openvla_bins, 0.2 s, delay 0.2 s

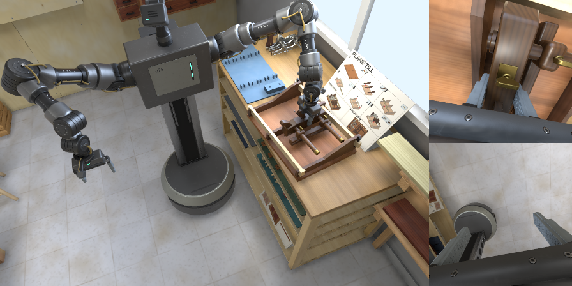R -477 128 1227, 9 61 79, -94 32 -14, 110. L 443 -112 1439, 10 61 79, 43 69 -58, 40. Base. Camera 1216, -9 -61 -79

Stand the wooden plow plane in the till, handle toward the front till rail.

128 128 128 128 128 128 255 129 132 133 128 128 128 69 128 128 128
